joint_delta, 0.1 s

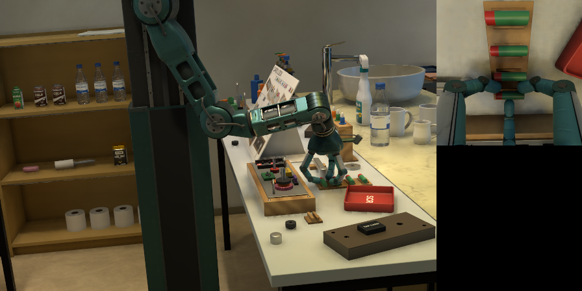R joints -77 19 84 37 -89 112, 112 431 830, 0 0 -100, 86 -51 1, 32, tips 0 -24 136, 21 12 136, -21 12 137. Torso joints 713. Base. Camera 1620 58 1373, -96 5 -26, 7 100 -7

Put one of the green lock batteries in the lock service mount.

R500500500500500500491t500505500i496498501m505497500 B500500500
